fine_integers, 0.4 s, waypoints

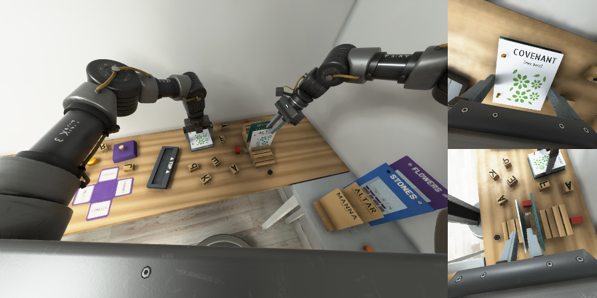R 568 -181 963, -12 48 -87, 97 25 0, 20. L 627 137 829, 0 0 -100, 31 -95 0, 107. Base. Camera 125 2 1401, 60 2 -80, 3 -100 0
56825,-18060,96285,-16515,-21308,-4437,1980,62714,13731,82863,-31024,-4945,34,10710,0,0,0

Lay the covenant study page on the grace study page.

56739,-18062,95948,-16515,-21306,-4436,1980,62738,13776,82543,-31024,-4943,33,10200,-14,0,0
